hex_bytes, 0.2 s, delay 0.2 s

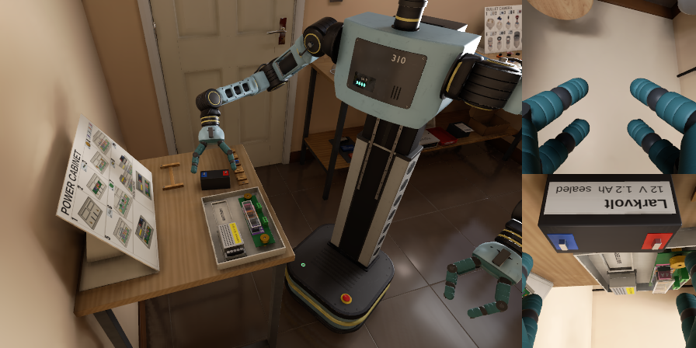R -139 647 808, 10 73 -67, 99 0 14, 112, tips 19 -65 131, 19 65 131, -19 64 131, -19 -65 131. L 407 582 319, -62 64 -44, 58 0 -82, 30, tips 19 23 131, 19 -23 131, -19 -24 131, -19 23 131. Base. Camera 733, 1 64 77, 100 -2 0

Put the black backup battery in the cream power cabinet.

83E80185680C7F5804000800800800800800800800800800800800800800800800800800800BAE800800800800800800800800800800800800800800800
